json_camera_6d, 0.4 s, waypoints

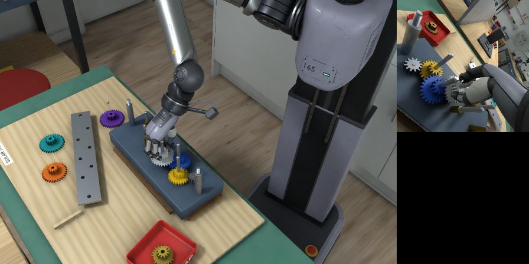R -87 48 1009, -1 68 74, -75 48 -45, 18, tips 13 24 104, 21 54 105, 5 55 105, -9 36 47. Base. Camera 1730, 1 -68 -74
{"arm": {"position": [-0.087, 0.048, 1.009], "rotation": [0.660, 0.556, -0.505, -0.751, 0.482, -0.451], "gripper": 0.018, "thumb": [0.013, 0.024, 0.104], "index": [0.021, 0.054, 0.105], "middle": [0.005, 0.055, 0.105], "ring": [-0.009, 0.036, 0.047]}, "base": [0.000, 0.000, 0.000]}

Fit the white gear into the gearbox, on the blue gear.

{"arm": {"position": [-0.087, 0.048, 1.009], "rotation": [0.660, 0.556, -0.505, -0.751, 0.482, -0.451], "gripper": 0.024, "thumb": [0.013, 0.020, 0.104], "index": [0.021, 0.057, 0.105], "middle": [0.005, 0.058, 0.104], "ring": [-0.009, 0.036, 0.046]}, "base": [0.000, 0.000, 0.000]}
